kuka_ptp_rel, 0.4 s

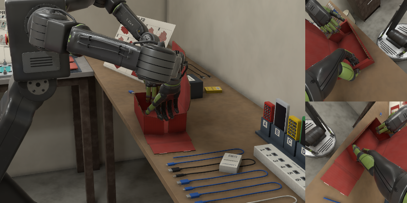R joints 77 43 -98 107 82 -59 -28, 406 -137 868, 5 -33 -94, 0 95 -33, 0, tips 64 96 79, 23 80 105, 5 84 111, -13 79 106, -32 68 91. L joints 95 37 -128 97 -64 38 126, 426 143 853, 1 21 -98, 9 97 21, 6, tips 15 -37 122, 23 -57 123, 6 -58 122, -10 -43 56, -22 -42 51. Torso joints 459. Base. Camera -50 -1480 1471, 27 90 -35, 96 -29 -1

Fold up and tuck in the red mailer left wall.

R: PTP_REL {A1 0.25, A2 0.16, A3 0.13, A4 0.25, A5 0.22, A6 -0.23, A7 0.03}
R: SET_ring({ring_x 1.0, ring_y -1.4, ring_z 0.1})
L: PTP_REL {A1 -11.43, A2 9.50, A3 13.20, A4 -2.91, A5 13.56, A6 2.75, A7 -20.90}
L: GRIP(0.2)
L: SET_thumb({thumb_x -1.6, thumb_y 8.7, thumb_z 6.8})
L: SET_index({index_x 0.1, index_y -3.9, index_z 1.8})
L: SET_middle({middle_x 0.5, middle_y -3.1, middle_z 1.5})
SET_torso({t1 -2.6})
